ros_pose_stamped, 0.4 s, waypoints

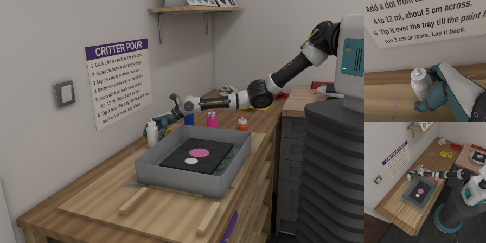R 605 -552 67, 59 39 -71, 55 -84 0, 76, tips 15 1 124, 21 92 125, 4 92 125, -13 93 121, -28 93 108. Base. Camera 847 756 568, -27 -91 -32, -95 30 -4
pose: {position: {x: 0.6054, y: -0.5515, z: 0.0670}, orientation: {x: -0.886, y: -0.264, z: -0.366, w: 0.110}}
gripper: {position: 0.0761}
thumb: {thumb_x: 0.0154, thumb_y: 0.0011, thumb_z: 0.1241}
index: {index_x: 0.0211, index_y: 0.0922, index_z: 0.1254}
middle: {middle_x: 0.0039, middle_y: 0.0923, middle_z: 0.1250}
ring: {ring_x: -0.0126, ring_y: 0.0926, ring_z: 0.1214}
little: {little_x: -0.0278, little_y: 0.0935, little_z: 0.1075}
base: {forward: 0.0000, left: 0.0000, turn_left: 0.000}

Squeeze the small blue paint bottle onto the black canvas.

pose: {position: {x: 0.5960, y: -0.5577, z: 0.0799}, orientation: {x: -0.886, y: -0.264, z: -0.366, w: 0.110}}
gripper: {position: 0.0759}
thumb: {thumb_x: 0.0154, thumb_y: 0.0007, thumb_z: 0.1241}
index: {index_x: 0.0210, index_y: 0.0925, index_z: 0.1248}
middle: {middle_x: 0.0039, middle_y: 0.0922, middle_z: 0.1250}
ring: {ring_x: -0.0125, ring_y: 0.0918, ring_z: 0.1216}
little: {little_x: -0.0283, little_y: 0.0935, little_z: 0.1082}
base: {forward: 0.0000, left: 0.0001, turn_left: 0.000}
